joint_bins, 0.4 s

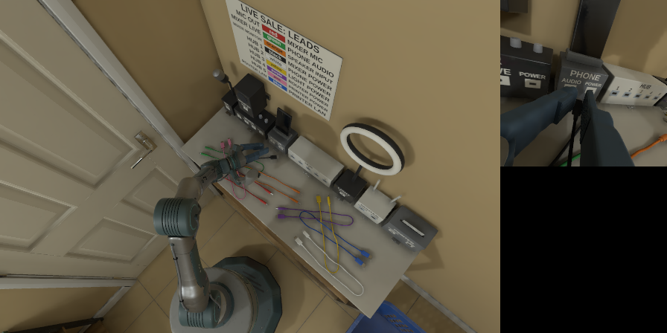R joints -24 33 112 73 -60 143, 684 70 911, 79 -55 -27, -56 -82 5, 11. Torso joints 20. Base. Camera 255 -255 2046, 27 28 -92, 45 -88 -14

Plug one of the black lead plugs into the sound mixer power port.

129 129 129 77 155 141 0 128 128 128 128
